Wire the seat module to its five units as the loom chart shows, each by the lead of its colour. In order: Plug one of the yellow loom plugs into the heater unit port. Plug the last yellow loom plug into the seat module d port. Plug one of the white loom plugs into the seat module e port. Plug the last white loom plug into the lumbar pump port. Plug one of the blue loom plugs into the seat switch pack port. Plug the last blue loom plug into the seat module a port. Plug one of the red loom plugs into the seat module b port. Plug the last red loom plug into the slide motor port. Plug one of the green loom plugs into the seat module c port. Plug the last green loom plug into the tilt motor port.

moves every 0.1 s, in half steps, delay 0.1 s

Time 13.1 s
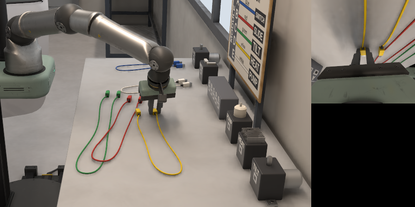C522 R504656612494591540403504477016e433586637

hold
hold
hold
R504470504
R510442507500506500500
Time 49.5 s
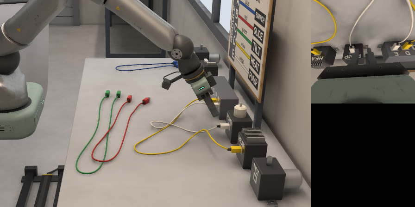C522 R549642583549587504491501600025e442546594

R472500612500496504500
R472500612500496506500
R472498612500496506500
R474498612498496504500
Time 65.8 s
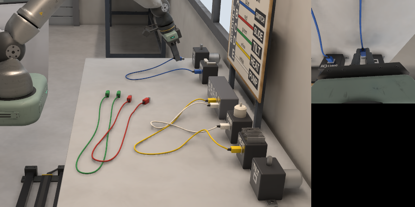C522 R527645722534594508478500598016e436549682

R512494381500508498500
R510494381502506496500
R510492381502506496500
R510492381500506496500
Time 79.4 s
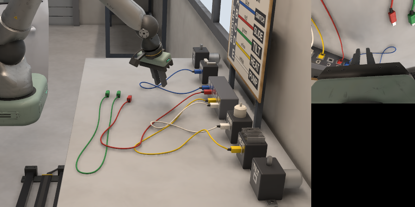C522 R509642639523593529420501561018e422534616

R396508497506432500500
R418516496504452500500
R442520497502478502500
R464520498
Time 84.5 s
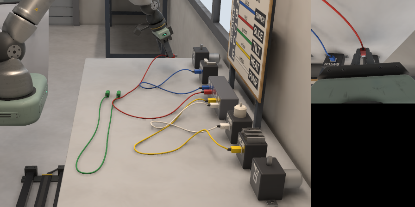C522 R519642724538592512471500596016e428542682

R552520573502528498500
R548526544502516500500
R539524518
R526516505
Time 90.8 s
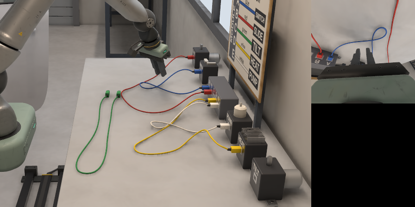C522 R509641662528592529428500569018e434539597

B501481500
B500492500
hold
hold
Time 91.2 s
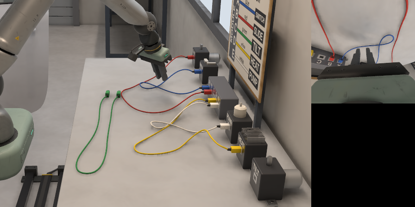C522 R510641653528592529428500569018e435539588

hold
hold
R470500500500482500500
R434502499498462500500
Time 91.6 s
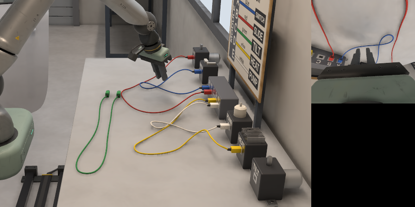C522 R510641653528592529428500569018e435539588

R404500495498444500500
R384502496498430500500
R379504490498424500500
R389510488498430502500
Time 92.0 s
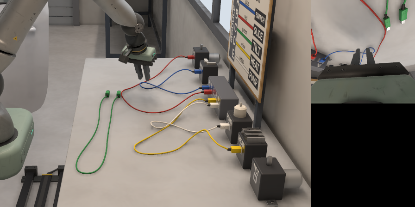C522 R490642653515592536407501536018e432534578

R423518482498456502500
R455522478
R475518485
R487512491
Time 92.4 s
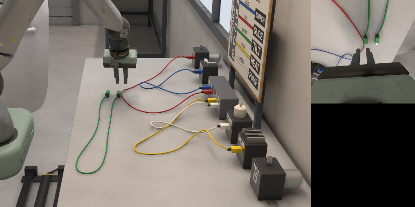C522 R473645649502593538400501503018e431532571

hold
hold
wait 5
R500500502
hold
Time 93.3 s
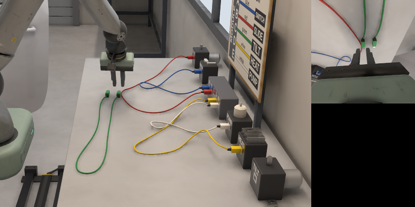C522 R471646648502593538400501503018e431532570

hold
hold
R508512502501500522500
R514524503502500542500
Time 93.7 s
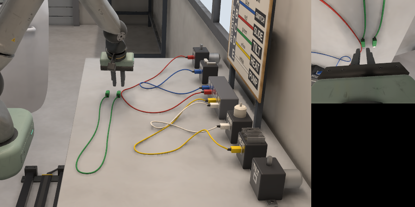C522 R471647648500593537400499503018e431532571

R514530501502500544500
R502526502502500534500
R500524500501500518500
R500520498500500506500
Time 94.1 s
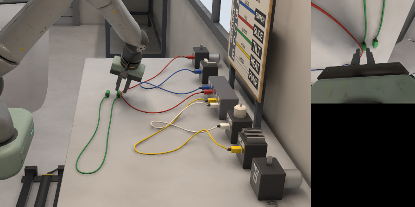C522 R473653649474588539404471503018e447543568

R492510500
R486508501
R482510501
R482512499
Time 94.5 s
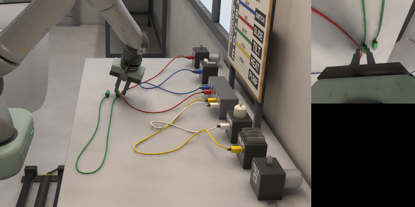C522 R471654649473588539405469503018e449545568

R486512501
R488508501500500496500
R486508501499500480500
R488510499498500464500
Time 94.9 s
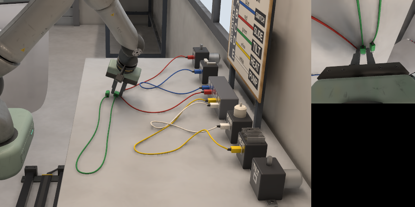C522 R469655649476589539404472503018e448544568

R486510499498500460500
R490512499498500466482
R494508498499500480500
hold
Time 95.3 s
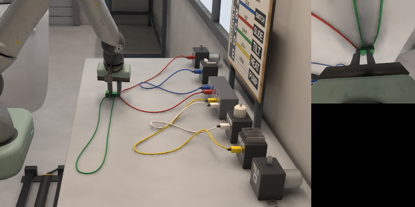C522 R467656649501592538400499503016e437536573

R498506500498500500500
hold
hold
R498478498
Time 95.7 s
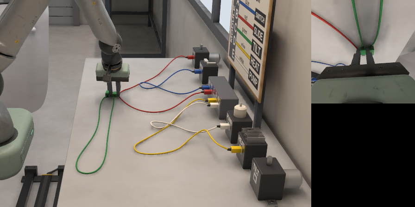C522 R467656649502592538400501503016e435535574

R506454498500504500500
R542448490502526500500
R579460482502548500500
R605474473502562500500
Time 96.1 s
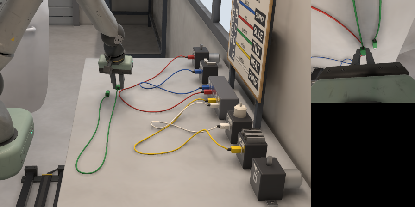C522 R473648647507592538401500517016e431532572

R615484470504570498500
R619490470504572498500
R616490468502572498500
R616490466502572496500
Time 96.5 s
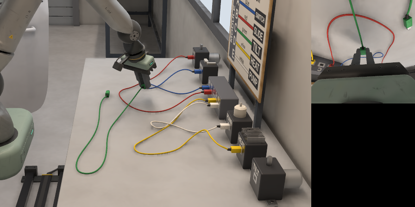C522 R498644640525591532423499564016e429532577

R616490466502572496500
R616492466502574496500
R614494466502570496500
R603504475500556496500
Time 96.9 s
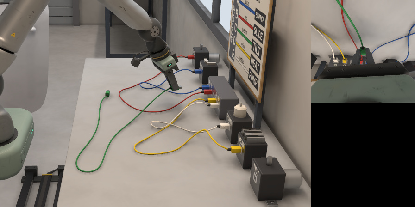C522 R524642632540591515468499595016e432538589

R587518483500538496500
R564526495500520496500
R544524498
R526516501
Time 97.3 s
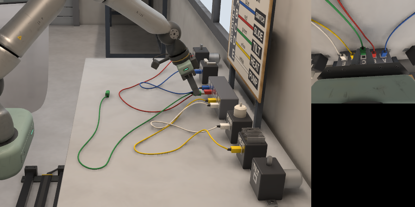C522 R541646629544590504492499600016e439549599

R514510501
hold
hold
hold
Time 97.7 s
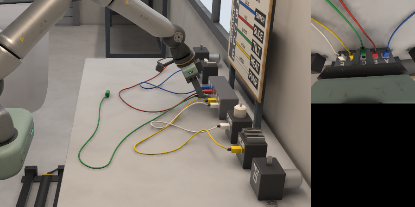C522 R543648629544590504492499600016e443552600

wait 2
R508502500
R516502501500500502500
R518502501
R514500501
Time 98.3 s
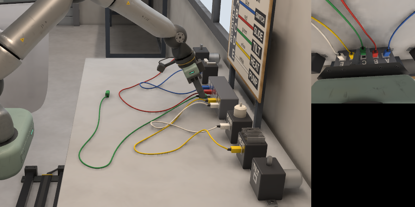C522 R545648629544590504492499600016e444553600

R512500501
R514500501
R516500501
R520500501
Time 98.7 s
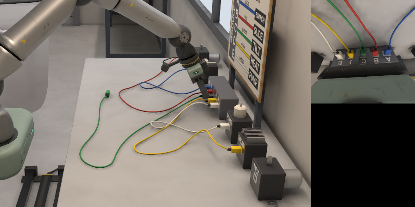C522 R548648629543590504492499600016e446555599

R524500503
R524500503
R524500503
hold
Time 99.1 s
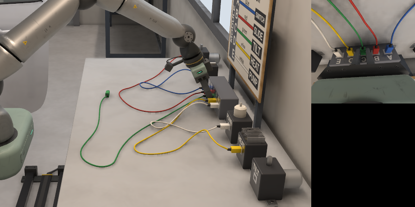C522 R551648630542591504492499600016e448558599

hold
R508500502
R498500500
R498500500500500496500
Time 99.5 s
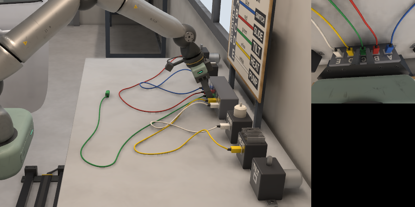C522 R551648630542591504492499600016e448558599

hold
hold
R498500500500500500510
R498500500500500500509
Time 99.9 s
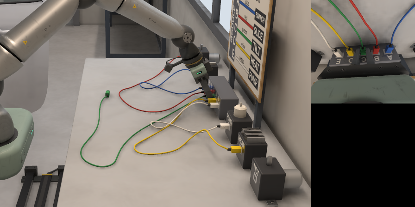C522 R551648630544590504492499600016e448557600

hold
hold
R492488498
R478466499
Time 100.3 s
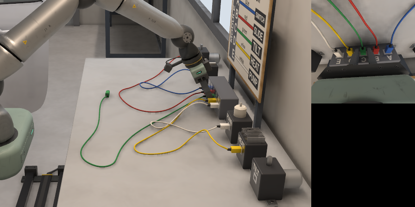C522 R550648630544590504492499600025e447557600

R450460507500486502500
R417474516500460502500
R391490524498442502500
R379496528498436502500
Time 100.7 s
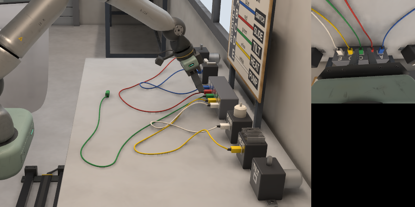C522 R539642631542590510478499598025e440547595

R377500528498436502493
R375500527498436502500
R373500529498436504500
R375502529498434504500
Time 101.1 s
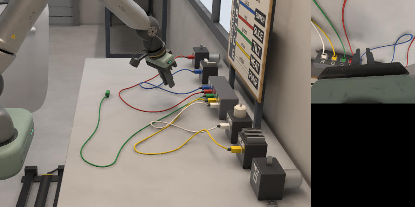C522 R516641637534591525440501580018e432535582

R375502527498434502500e480478459
R373502525498436502500e480482467
R375504525498436502500e487488473
R383510522498436502500
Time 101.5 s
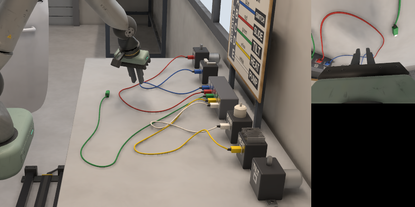C522 R489641643518591536409501542018e427530572

R403514519498452502500
R433520514498478502500
R460520508
R480514505
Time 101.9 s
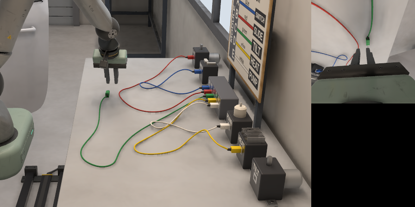C522 R464644648502592539400501503018e425529570

R492506502
R496502500
hold
hold
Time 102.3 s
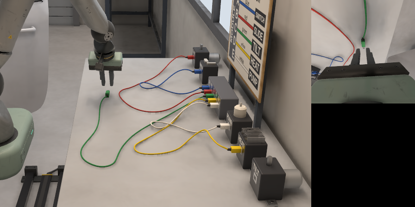C522 R461646648502592539400501503018e425529571

hold
hold
R492514500499500484500
R484524503500500466500
R484522505500500464500
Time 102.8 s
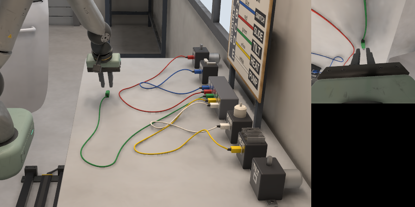C522 R461648648506592538400505503018e424528573

R492520500501500472500
R498518500499500476500
R500516500499500482500
R500514500
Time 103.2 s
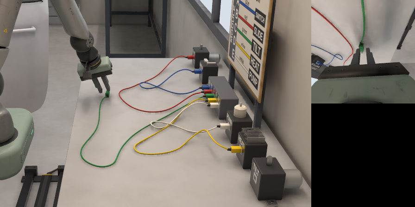C522 R458653649528588538404529503018e412527584

R506512498500502498500
R510508499
R516510499
R518512499
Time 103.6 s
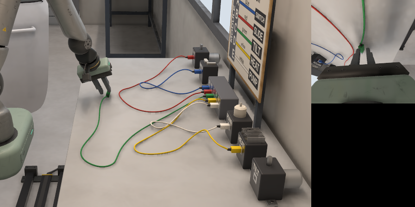C522 R460653649531587539405532504018e410527587

R514512499
R510510497
R510506497500500508500
R506504500501500516500
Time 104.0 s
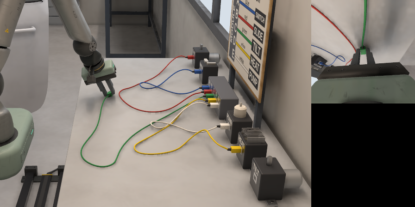C522 R463656649529588538405531503018e414529587

R508504500499500522500
R506504500499500526500
R506504500502500530500e570522452
R504506500502500534482
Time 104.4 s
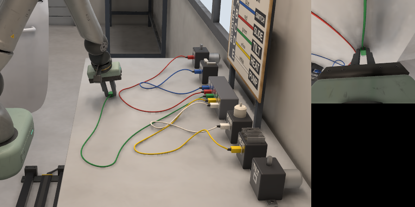C522 R464656648514591538401513504018e426531579

R502504500501500524500
R502502500
hold
hold
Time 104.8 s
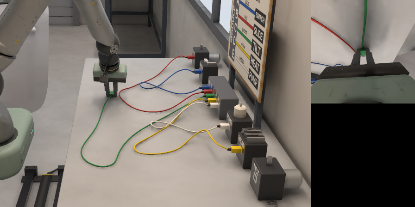C522 R465657648501592539400500504016e436535572

hold
R502474498
R505448490
R524448455500512500500
R546466420500524500500
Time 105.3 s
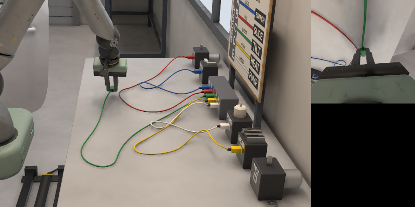C522 R466649646502592539400500505016e432532570

R557482399500528500500
R559494395500528500500
R558498393498530500500
R558496393498530500500
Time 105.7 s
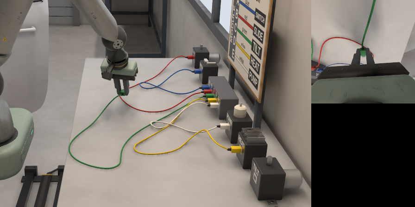C522 R478646624510592538404500526016e427528559

R558496393498530500500
R560498393498530500500
R560498393498530500500
R558496393498530500500
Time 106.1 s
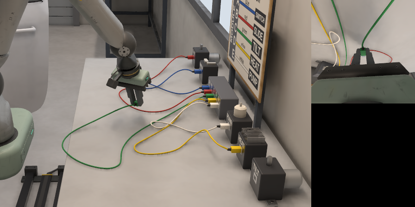C522 R489645603517593534411500545016e424527551

R558496391498530500500
R558498391500530500500
R558498393500530500500
R558496393498530502500
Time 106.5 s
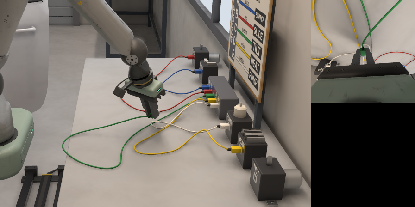C522 R504645576525593528425500566016e425528544

R557496393498530500500
R558498391498530500500
R558496391498530500500
R558496393498530500500
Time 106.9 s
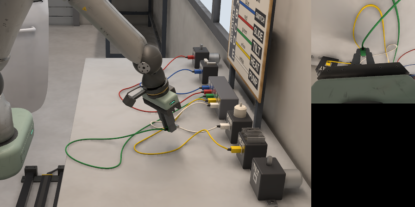C522 R516644552530593521442500582016e428531538

R557496393500530500500
R558496391500530500500
R558498391498530500500
R557498393498530500500
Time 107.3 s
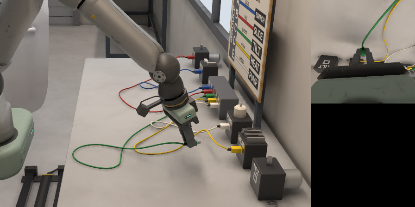C522 R527643531533593515460500592016e435536533

R557496393500530500500
R559498395500530500500
R563508411498526500500
R566520430498520500500
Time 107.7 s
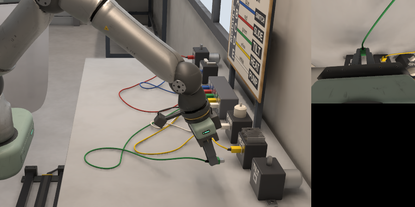C522 R541643505534594506484500599016e443545527

R556526461498512500500
R541526486
R528516501
R516510501
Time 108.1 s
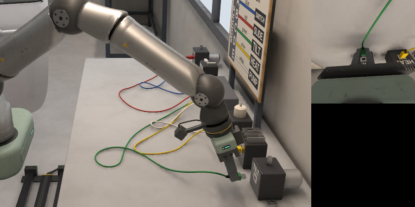C522 R552648497534594502491501600016e454556524

hold
hold
R500500500
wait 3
R506500500
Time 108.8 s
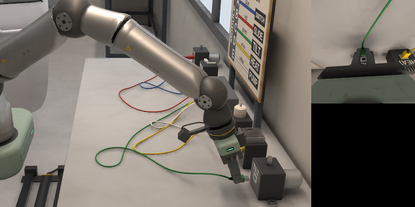C522 R554649497534594502491501600016e455558524

R512498499500502500500
R514498501
R514500501
R514500501
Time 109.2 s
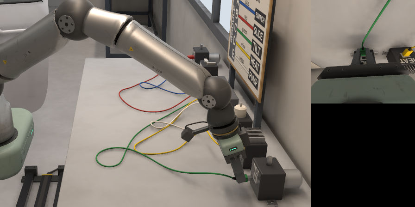C522 R556648497534594502492501600016e456560524

R514500501
R516500501
R518502501
R522502503
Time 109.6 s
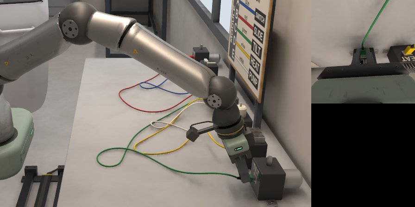C522 R559648497534594502492501600016e458563525

R524502503
R524502503
hold
hold
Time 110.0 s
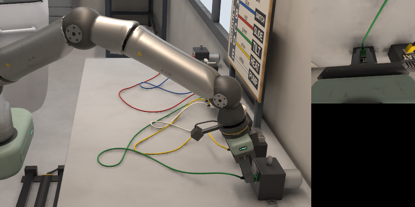C522 R561648497533595502492500600016e460566525

R506502502
R498502500
R496502500
hold
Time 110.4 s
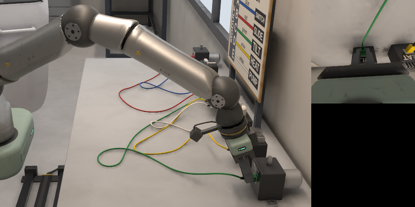C522 R561648497534594502492501600016e460564525

hold
R496500500502500502510
R496500500502500502509
hold
hold
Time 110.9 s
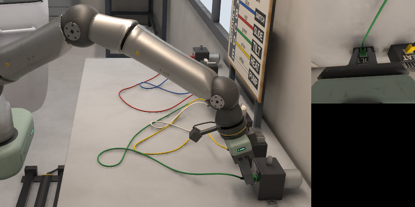C522 R560648497534594502492500600025e459564524

R494490500
R484468499
R466446496500500500509
R446436495
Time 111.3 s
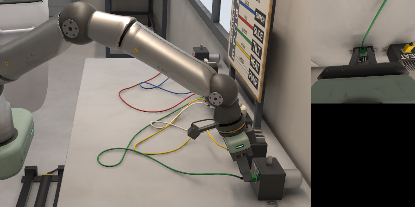C522 R559645498534594503492500600025e457561525

R428432494500500500511
R419430492
R425438492500500502505
R442452495
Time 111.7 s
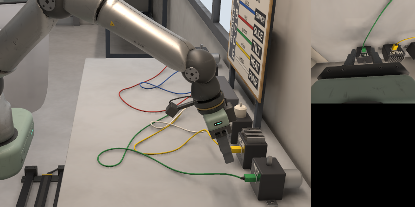C522 R544631496535594502492500600045e444546526

R464472498
R484488499
hold
hold
